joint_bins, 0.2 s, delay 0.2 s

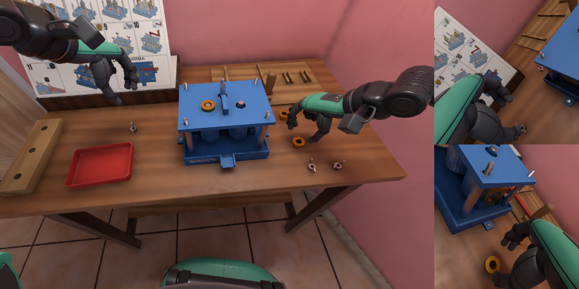R joints 116 67 -122 120 78 -35 16, 479 -168 880, 2 3 -100, 74 67 4, 43, tips 15 18 124, 24 75 125, 6 76 125, -10 40 66, -22 39 60. L joints 111 83 -95 129 73 -66 41, 461 258 991, -1 0 -100, -99 17 0, 39, tips 15 -19 125, 24 -74 125, 6 -74 126, -10 -40 66, -21 -39 60. Torso joints 226. Base. Head 6 46. Camera 141 9 1266, 58 8 -81, 11 -99 -2

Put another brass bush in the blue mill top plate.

122 127 127 126 121 133 131 108 128 130 128 128 126 128 128 126 128 128 128 128 128 128 128 128 128 128 128 128 128 128 105 128 128 128 128 128 128 128 128 128 128 128 128 128 128 128 128 128 128 128 128 128
